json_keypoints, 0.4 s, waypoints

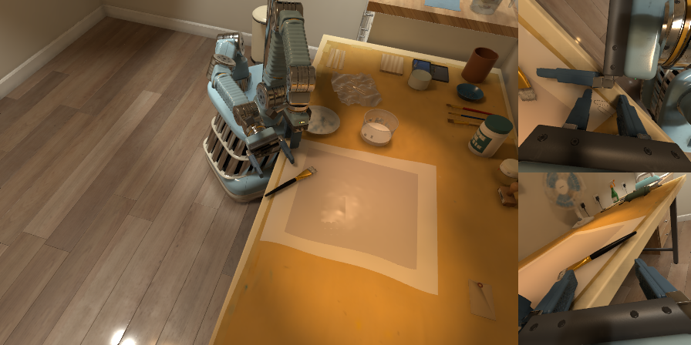R 297 615 756, 4 99 -15, 97 -8 -23, 94. L 202 548 770, 2 4 -100, -17 -98 -4, 41. Camera 734 1226 1580, -35 -56 -75, -88 47 5
{"right": {"points": [291.8, 496.4, 774.5, 241.8, 619.4, 769.2, 352.4, 610.4, 743.0]}, "left": {"points": [199.7, 543.5, 890.3, 196.9, 517.9, 769.2, 207.6, 578.4, 771.7]}}

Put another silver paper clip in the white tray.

{"right": {"points": [291.2, 497.1, 769.1, 241.2, 619.8, 759.3, 352.4, 610.3, 736.1]}, "left": {"points": [199.2, 543.8, 883.7, 196.9, 518.2, 762.6, 206.5, 578.8, 765.1]}}
